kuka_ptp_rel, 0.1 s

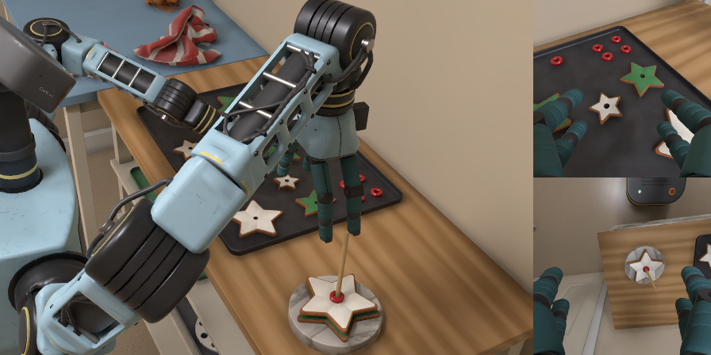R joints -17 145 50 75 140 -115 -60, 398 -257 370, 0 0 -100, 0 100 0, 112, tips 19 -66 131, 19 66 131, -19 66 131, -19 -66 131. L joints 118 77 -122 132 -127 36 -42, 521 196 81, 74 -37 -57, -45 -89 0, 75, tips 19 45 131, 19 -46 131, -19 -45 131, -19 45 131. Torso joints 553. Base. Camera 73 -852 912, 31 73 -61, 93 -37 4

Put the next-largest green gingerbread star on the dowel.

L: PTP_REL {A1 -0.41, A2 2.88, A3 0.35, A4 -2.27, A5 4.98, A6 -1.54, A7 -7.32}
